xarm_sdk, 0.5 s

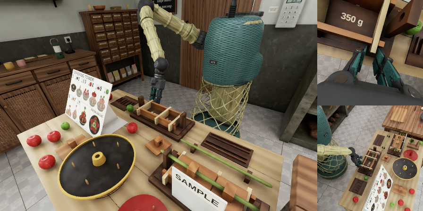R 724 -70 55, 34 5 -94, 17 -99 1, 28. Base. Camera 1211 587 540, -52 -66 -54, -76 64 -5
arm.set_servo_cartesian([724.0, -69.9, 54.9, 179.5, -20.3, 10.0])
arm.set_gripper_position(213)
base.move(0.0, 0.0, 0.0)

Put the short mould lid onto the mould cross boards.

arm.set_servo_cartesian([736.2, -39.5, 119.1, 179.6, -20.6, 8.9])
base.move(0.1, 0.0, 0.0)
